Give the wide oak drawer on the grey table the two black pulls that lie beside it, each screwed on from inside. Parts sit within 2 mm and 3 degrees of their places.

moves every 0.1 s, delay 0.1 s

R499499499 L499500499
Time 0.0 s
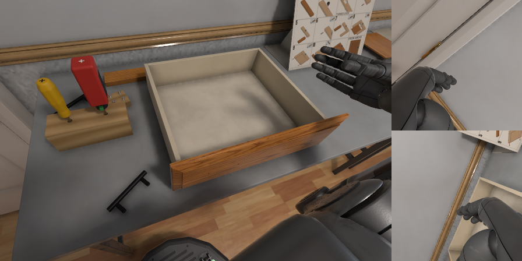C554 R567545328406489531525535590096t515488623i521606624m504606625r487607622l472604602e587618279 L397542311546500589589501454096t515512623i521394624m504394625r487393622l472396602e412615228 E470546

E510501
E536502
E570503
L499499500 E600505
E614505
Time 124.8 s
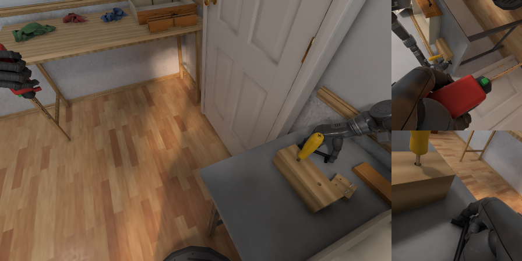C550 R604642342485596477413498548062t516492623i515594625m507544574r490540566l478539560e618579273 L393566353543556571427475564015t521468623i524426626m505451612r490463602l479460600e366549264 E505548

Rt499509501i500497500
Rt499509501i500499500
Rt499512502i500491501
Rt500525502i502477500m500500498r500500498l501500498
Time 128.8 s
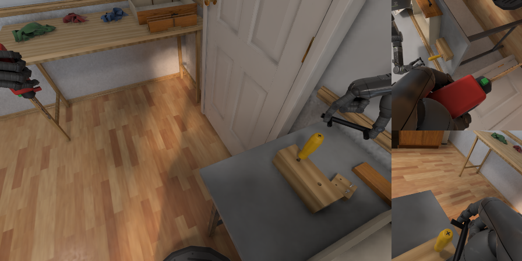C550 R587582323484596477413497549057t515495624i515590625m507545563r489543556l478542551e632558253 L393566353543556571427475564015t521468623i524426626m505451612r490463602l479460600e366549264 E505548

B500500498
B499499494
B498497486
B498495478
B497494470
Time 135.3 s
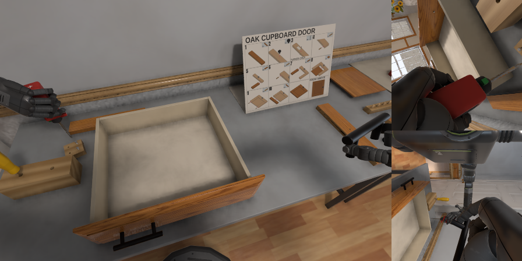C550 R556551289449562559418484446057t515495624i515590625m507545563r489543556l478542551e635547212 L394594357543556571427475564015t521468623i524426626m505451612r490463602l479460600e366554265 E505548

R466501503514484505500
R465503503513483505500
R465505501512483504500
R465506500511482504500
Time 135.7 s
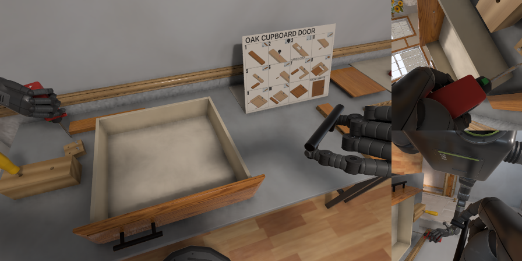C550 R542551290433548556432491427057t515495624i515590625m507545563r489543556l478542551e637549224 L394594357543556571427475564015t521468623i524426626m505451612r490463602l479460600e366554265 E505548

R465508498511482504500
R464510495511481504500
R465511493510482503500e492511546
R466513490510481502500e488509547
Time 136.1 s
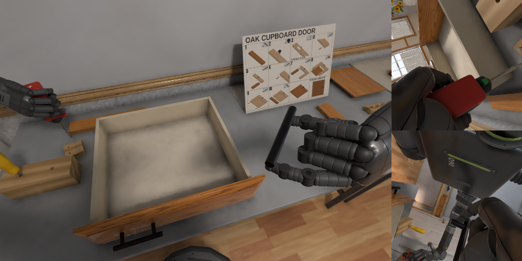C550 R526555288417536543454501411057t515495624i515590625m507545563r489543556l478542551e635554246 L394594357543556571427475564015t521468623i524426626m505451612r490463602l479460600e366554265 E505548

R467515488509481501500
R468517486509481500500
R469520485508481499500
R471522484509480497500
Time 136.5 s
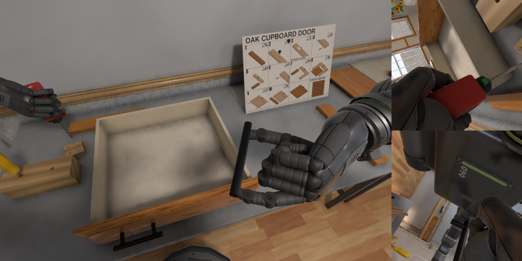C550 R515560283409532528474510404057t515495624i515590625m507545563r489543556l478542551e631557259 L394594357543556571427475564015t521468623i524426626m505451612r490463602l479460600e366554265 E505548

R474524483509481496500
R477525482509481494500
R480526481508482493500
R483527482509482492500
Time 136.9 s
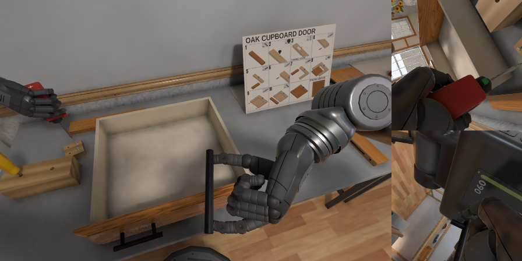C550 R504571275407537506503523403057t515495624i515590625m507545563r489543556l478542551e619561279 L394594357543556571427475564015t521468623i524426626m505451612r490463602l479460600e366554264 E505548

R486528482509483491500
R489528484510483490500
R491529485510484490500
R494529486510484489500
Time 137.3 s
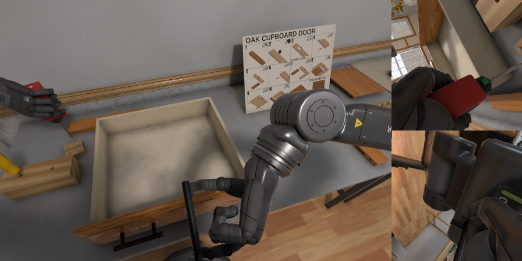C550 R499582269412547491527533410057t515495624i515590625m507545563r489543556l478542551e607561290 L394594357543556571427475564015t521468623i524426626m505451612r490463602l479460600e366554264 E505548

R496529487510485489500e469491524
R498528489511485489500
R500528491511485489500
R503528493512486488500
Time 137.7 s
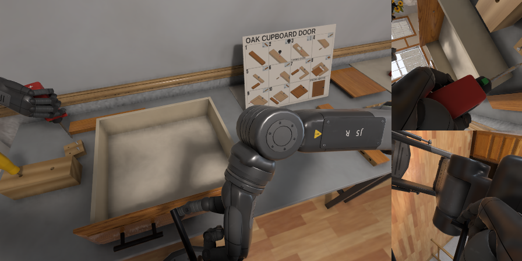C550 R498593265421559482547538420057t515495624i515590625m507545563r489543556l478542551e599559297 L394594357543556571427475564015t521468623i524426626m505451612r490463602l479460600e366554264 E505548

R504527495512486488500
R506526497512487488500
R507525499512487488500t502528501
R508524501513487488500
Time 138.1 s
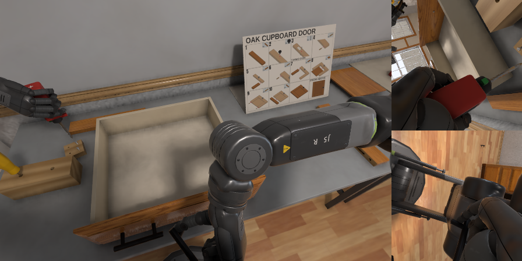C550 R500605263437575480568540439057t515495624i515590625m507545563r489543556l478542551e586556304 L394594357543556571427475564015t521468623i524426626m505451612r490463602l479460600e367554264 E505548

R509522503513487489500
R510521505513487489500
R511520506513487488500
R512519508514487488500
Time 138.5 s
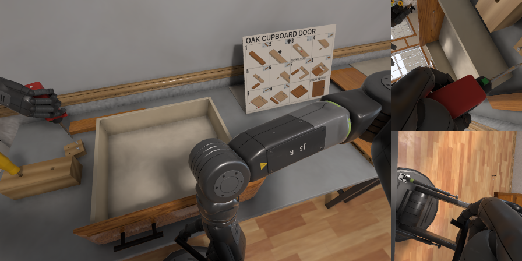C550 R503613265450585483581539455057t517495624i515590625m507545563r489543556l478542551e578554307 L394594357543556571427475564015t521468623i524426626m505451612r490463602l479460600e367554264 E505548

R512517510514488488500
R513515512514488489500
R512513512513489490500
R509508508509492493500
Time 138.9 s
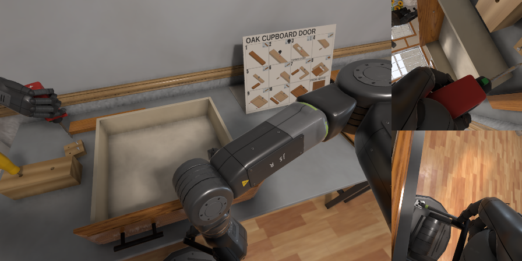C550 R509621270467594493593531478057t517495624i515590625m507545563r489543556l478542551e566549309 L395594357543556571427476564015t521468623i524426626m505451612r490463602l479460600e367554264 E505548

hold
Rt499528501
R501499499501500500500
hold
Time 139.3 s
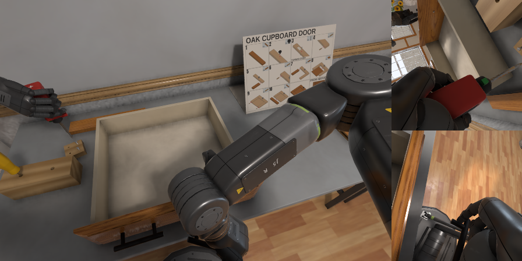C550 R510622271470595496594529482057t516495624i515590625m507545563r489543556l478542551e564549310 L395594357543556571427475564015t521468623i524426626m505451612r490463602l479460600e367554264 E505548

hold
hold
R505503505505495496500
R510506511510491493500
R512508516513488490500
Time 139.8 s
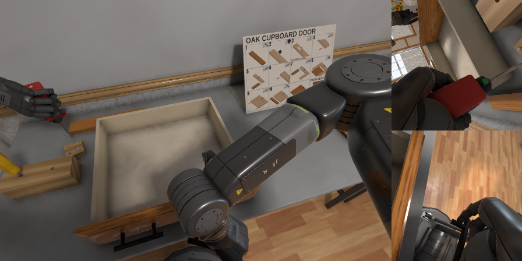C550 R510623273473596498595527487057t515495624i515590625m507545563r489543556l478542551e561547310 L394594357543556571427475564015t521468623i524426626m505451612r490463602l479460600e367554264 E505548

R513507517513487489500e479497501
R512505517513486489500e481510500
R512503516513486490500e490520501
R511502515512486490500e491523500
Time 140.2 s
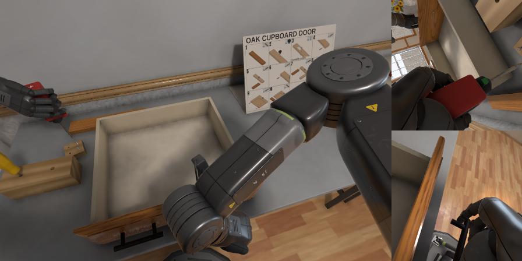C550 R515625279484598509599516504057t515495624i515590625m507545563r489543556l478542551e556547310 L395594356543556571427476564015t521468623i524426626m505451612r490463602l479460600e367554264 E505548

R510501513510486490500e492520500
R508501508507487492500e492515499
R506500503504490494500e494511499
R504500500502494496500e496506500
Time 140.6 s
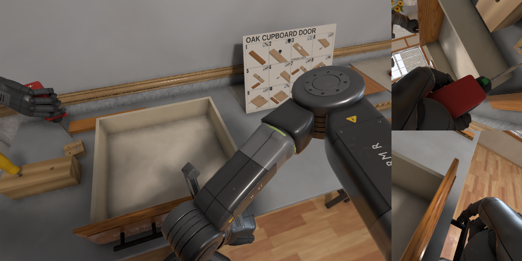C550 R519626284494598520597501525057t515495624i515590625m507545563r489543556l478542551e554555310 L395594356543556571427476564015t521468623i524426626m505451612r490463602l479460600e367554264 E505548

R502499500
hold
hold
hold
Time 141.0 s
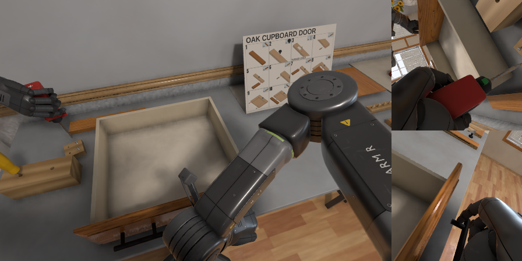C550 R519626285496598521596498528057t515495624i515590625m507545563r489543556l478542551e553556310 L395594356543556571427475564015t521468623i524426626m505451612r490463602l479460600e367554264 E505548

Rt502528501
hold
hold
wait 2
L501504499500501500500
